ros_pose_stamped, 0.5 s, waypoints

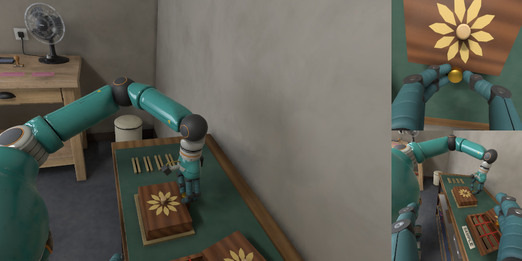R 243 -207 1121, 36 88 -29, 92 -28 28, 126, tips 0 -75 146, 12 74 147, -12 74 147. L 523 86 934, -1 1 -100, -13 99 1, 19, tips 0 18 146, 12 -17 147, -12 -19 147. Base. Camera 311 -433 1481, 34 80 -50, 94 -33 11
right_pose: {position: {x: 0.2435, y: -0.2066, z: 1.1214}, orientation: {x: -0.593, y: -0.542, z: -0.539, w: 0.254}}
right_gripper: {position: 0.1261}
right_thumb: {thumb_x: 0.0000, thumb_y: -0.0749, thumb_z: 0.1456}
right_index: {index_x: 0.0115, index_y: 0.0736, index_z: 0.1467}
right_middle: {middle_x: -0.0115, middle_y: 0.0736, middle_z: 0.1467}
left_pose: {position: {x: 0.5232, y: 0.0865, z: 0.9343}, orientation: {x: 0.065, y: -0.998, z: -0.003, w: 0.002}}
left_gripper: {position: 0.0193}
left_thumb: {thumb_x: 0.0000, thumb_y: 0.0182, thumb_z: 0.1456}
left_index: {index_x: 0.0115, index_y: -0.0175, index_z: 0.1469}
left_middle: {middle_x: -0.0115, middle_y: -0.0190, middle_z: 0.1466}
base: {forward: 0.0000, left: 0.0000, turn_left: 0.000}

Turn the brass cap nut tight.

right_pose: {position: {x: 0.2434, y: -0.2066, z: 1.1215}, orientation: {x: -0.593, y: -0.542, z: -0.539, w: 0.253}}
left_pose: {position: {x: 0.5232, y: 0.0857, z: 0.9345}, orientation: {x: -0.095, y: -0.996, z: -0.004, w: 0.003}}
left_gripper: {position: 0.0012}
left_thumb: {thumb_x: 0.0000, thumb_y: 0.0039, thumb_z: 0.1398}
left_index: {index_x: 0.0115, index_y: -0.0072, index_z: 0.1433}
left_middle: {middle_x: -0.0115, middle_y: -0.0080, middle_z: 0.1430}
base: {forward: -0.0001, left: 0.0000, turn_left: 0.000}
